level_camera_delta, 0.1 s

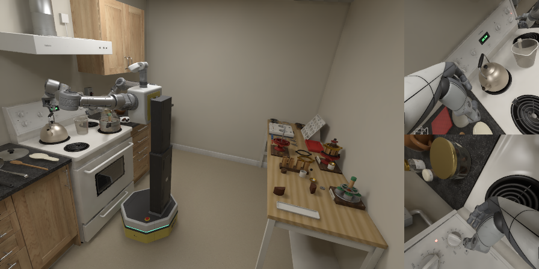R -1167 712 2200, -89 4 45, 19 93 30, 34, tips 14 26 134, 26 76 135, 7 76 135, -11 43 71. L -1074 531 1550, 0 100 0, 84 0 -55, 17, tips 16 -28 122, 18 -74 124, 7 -47 80, -11 -44 71. Base. Camera 1772, 3 37 93, 100 -9 0

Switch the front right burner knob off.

R494497508501500501498t500501500i500499500m500498500r500500500 L500500500t500499501i500500500m500500500r500500500 B500500500
